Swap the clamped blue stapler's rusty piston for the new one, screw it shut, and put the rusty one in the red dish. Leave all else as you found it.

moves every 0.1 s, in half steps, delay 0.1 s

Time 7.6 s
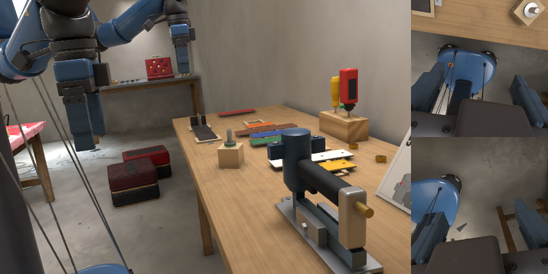C515 R446534383500600500513500401094e390496435 L480516502500600500513500401094e411482533

hold
L503502514
L507508535499496498496
L512514560501494497500
L516516580501494497497
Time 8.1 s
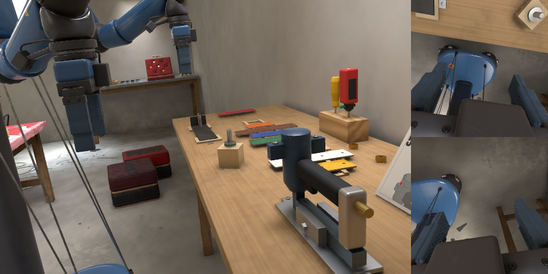C515 R446534383500600500513500401094e390496435 L481518507501600500514500401090e410482535

L519518590500492496500
L520520592502492495497
L520520592503492496500
L520520592503490496497
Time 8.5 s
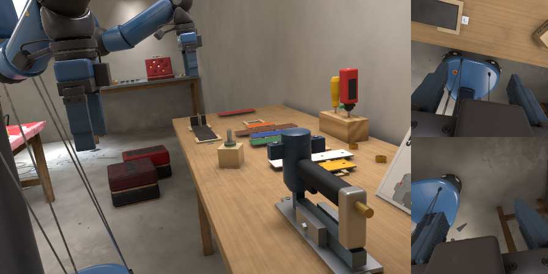C515 R446534383500600500513500401094e390496435 L486522527504600500520500402084e409485543

L520520592502492495500
L520518592502492495497
L520518592503492496500
L520520592501492497500
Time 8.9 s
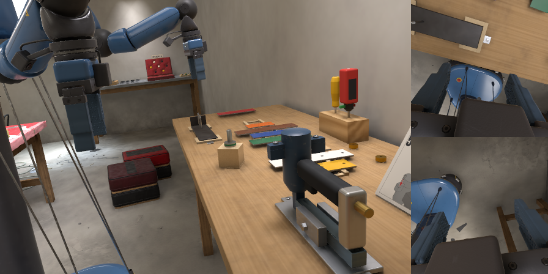C515 R446534383500600500513500401094e390496435 L490526547507600502527500404078e408486550

L520518592500492496500
L520518592502492495495
L518518588503492496500
L516516580503492496500
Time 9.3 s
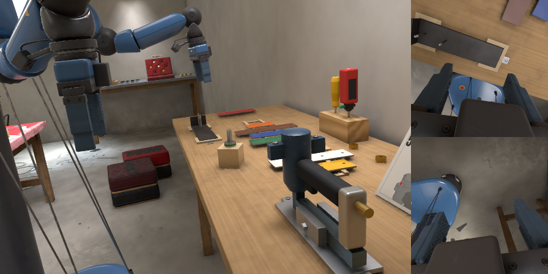C515 R446534383500600500513500401094e390496435 L495531568509600503532499405073e410485558

L515512565503494496500
L510510547503496496500
L505506527
L503500510500498500500
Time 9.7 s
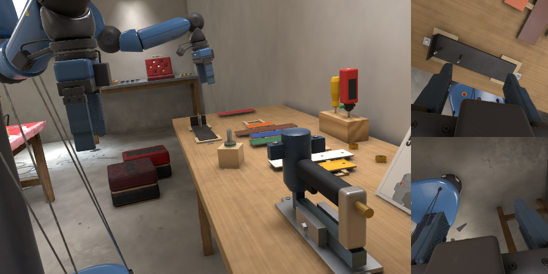C515 R446534383500600500513500401094e390496435 L497534581511599504536500407073e412483563

L500498500
hold
hold
hold
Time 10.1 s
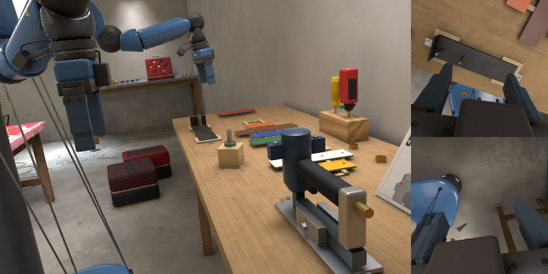C515 R446534383500600500513500401094e390496435 L498534581511599504537500407073e413482564

hold
B502500499
B506499496
B510498493
B513497491
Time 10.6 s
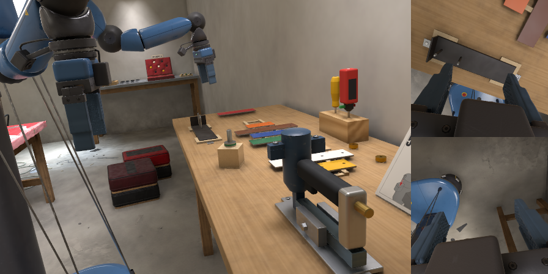C515 R447533382500600500512500401094e390496435 L499533580511599504536500407073e414482564

B517497490
B520497487
B523496485
L501500502 B526495483
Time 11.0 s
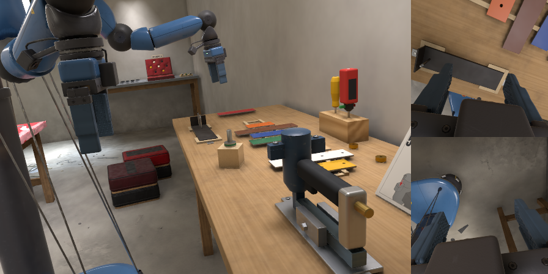C515 R451534378500600500508500400094e396496433 L511534574511599504533500405073e424482561

B529495482
B530495480
B532494479
B534493478
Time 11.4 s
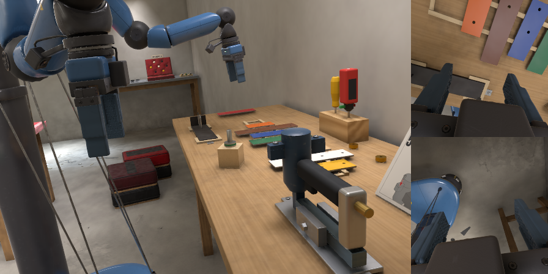C515 R457534372500600500502500400094e405496430 L528534564511599503527500404073e440482556

B535493477
B535494477
B535494477
R498498501 B535493477
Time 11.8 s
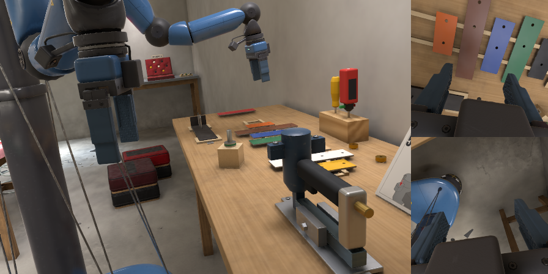C515 R464534363500600500495500400094e415496425 L549534550512599502520500402073e460482548

B535493477
B534494478
B533494479
B531494480
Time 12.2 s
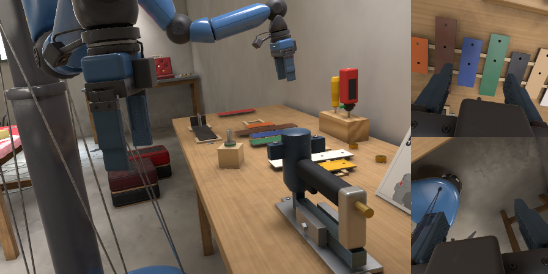C515 R469534356500600500489500401094e426496419 L565534536512599501514500401073e479482539

B529494481
B527495482
B524496484
B521497486
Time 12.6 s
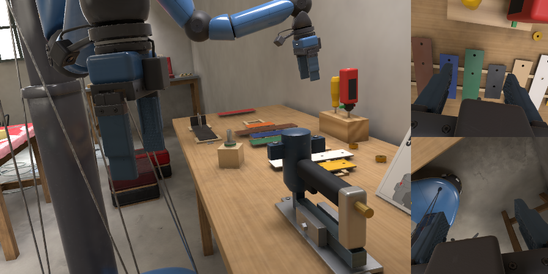C515 R474534347500600500482500402094e434496414 L582534521512599501507500400073e495482530

B518497488
B515497491
B511498493
B507499495
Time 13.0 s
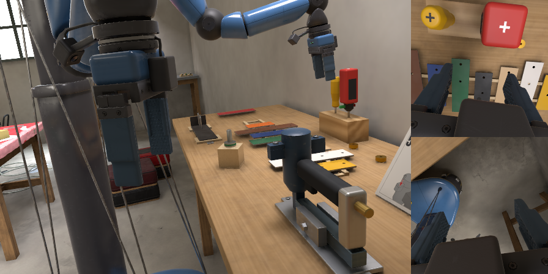C515 R477534342500600500479500402094e440496410 L591534512512599500504500400073e504482524

hold
hold
L500500503
L518514500500496500500
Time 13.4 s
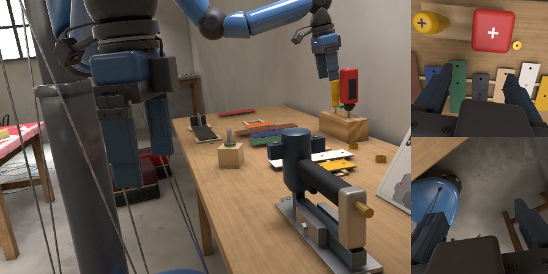C515 R477534341500600500478500402094e441496410 L592534511512599500503500400073e506482523

L541530499500492500500
L557540500500492500500
L562544499500490500500
L554538500500490500500
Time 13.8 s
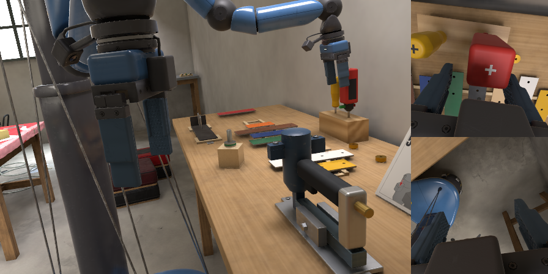C515 R476534342500600500478500402094e441496410 L601541511511599501509500400073e514476522

L540526501500494500500
L521514503500496497500
hold
hold
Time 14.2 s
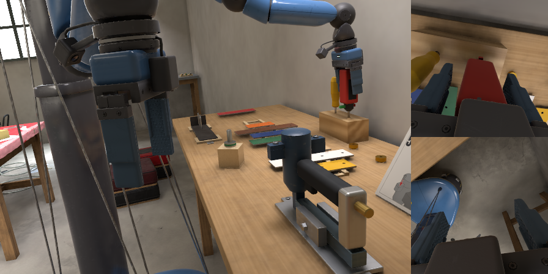C515 R477534341500600500478500402094e441496410 L609547511512599502514500401073e526463521

L500498500500500500460
L501500499500500500460
L501500499500500500460
hold
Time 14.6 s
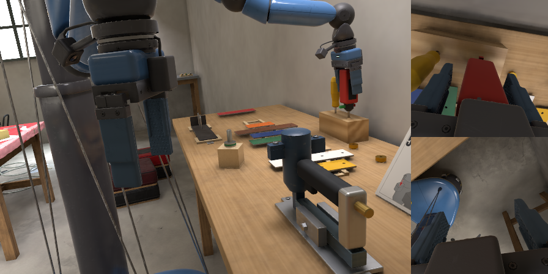C515 R477534342500600500478500402094e441496410 L609546511512599502514500401073e526463521

hold
L499498501500500500460
L499498501500500500490
L500498500500500500490
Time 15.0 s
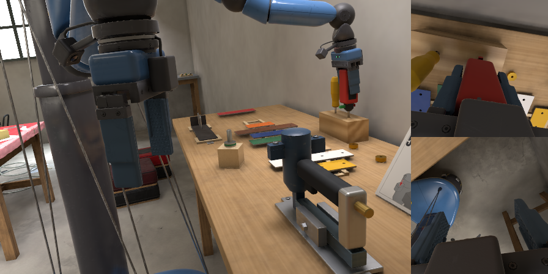C515 R477534341500600500478500402094e441496410 L609546511512599501514500401047e526464521

L500498500500500500490
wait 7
L500496500
hold
hold
L499472499
L499444499
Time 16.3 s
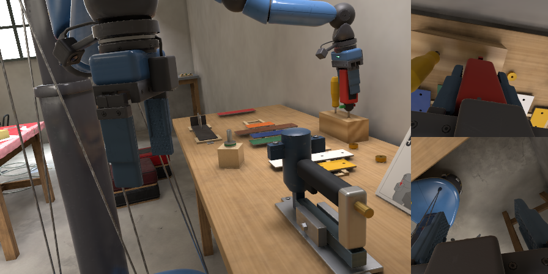C515 R477534342500600500478500402094e441496410 L609546511512599501514500401046e526464521

L499428499
L499422499
L493432493500502500500
L486448482500504500500
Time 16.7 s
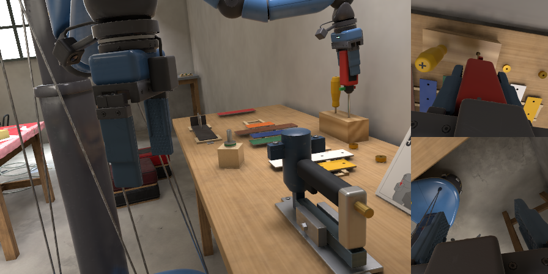C515 R477534342500600500478500402094e441496410 L609530511512599501513500401046e523468521

L469460459500510500500
L451466438500516500500
L439474427501518501500
L436476421501518501500
